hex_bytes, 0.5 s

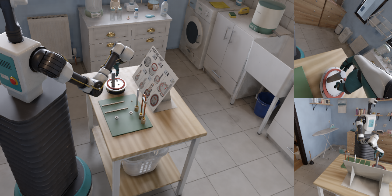R -136 1063 1468, 0 100 1, -79 -1 61, 39, tips 15 17 124, 24 72 126, 6 70 125, -9 40 66, -21 40 59. Base. Camera 1233, 6 65 76, 100 -9 0

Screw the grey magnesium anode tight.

800800800800800800C9280185E80180078A8018007B0800800800800800800800800800800
